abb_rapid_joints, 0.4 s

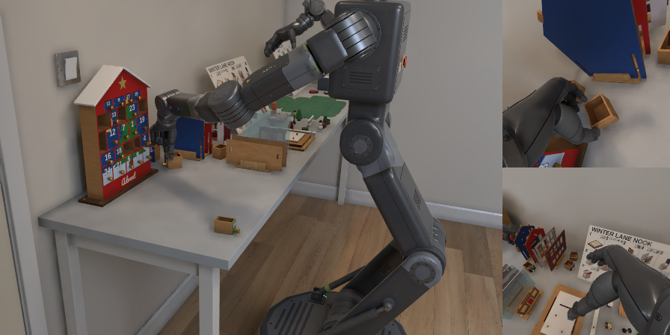R joints 3 61 34 99 90 -89 11, 383 -461 337, 0 50 -86, 100 0 0, 96, tips 15 -12 123, 21 106 124, 4 106 125, -13 107 122, -28 104 102. L joints 55 12 -61 50 63 -47 -20, 607 40 50, 0 0 -100, -69 72 0, 38, tips 15 -10 124, 15 -82 125, 6 -44 74, -10 -40 66, -21 -39 59. Torso joints 375. Base. Camera -179 1388 587, 32 -88 -35, -94 -35 3
T_ROB_R: MoveAbsJ [3.0,60.7,33.6,99.5,89.7,-89.2,11.0], vmax, fine, tool0;
T_ROB_R: g_MoveTo 96.0;
T_ROB_R: Set_thumb [14.9,-12.0,123.1];
T_ROB_R: Set_index [21.1,105.7,124.2];
T_ROB_R: Set_middle [3.9,106.3,125.3];
T_ROB_R: Set_ring [-12.5,106.7,121.6];
T_ROB_R: Set_little [-28.2,104.4,102.2];
T_ROB_L: MoveAbsJ [55.2,11.6,-60.7,49.6,63.1,-46.6,-19.8], vmax, fine, tool0;
T_ROB_L: g_MoveTo 37.8;
T_ROB_L: Set_thumb [15.1,-10.1,124.3];
T_ROB_L: Set_index [14.6,-81.8,125.2];
T_ROB_L: Set_middle [5.7,-43.9,73.9];
T_ROB_L: Set_ring [-9.8,-40.0,66.1];
T_ROB_L: Set_little [-21.2,-38.8,59.4];
Set_torso [375.5];
Set_base [0.0,0.0,0.0];

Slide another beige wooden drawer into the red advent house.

T_ROB_L: MoveAbsJ [54.7,10.7,-60.5,47.5,63.5,-45.4,-21.5], vmax, fine, tool0;
T_ROB_L: g_MoveTo 18.1;
T_ROB_L: Set_thumb [14.9,-17.1,124.3];
T_ROB_L: Set_index [15.0,-72.9,125.3];
T_ROB_L: Set_middle [6.2,-43.6,73.4];
T_ROB_L: Set_ring [-9.8,-40.0,65.1];
T_ROB_L: Set_little [-21.1,-39.5,58.6];
Set_base [0.1,0.0,0.0];
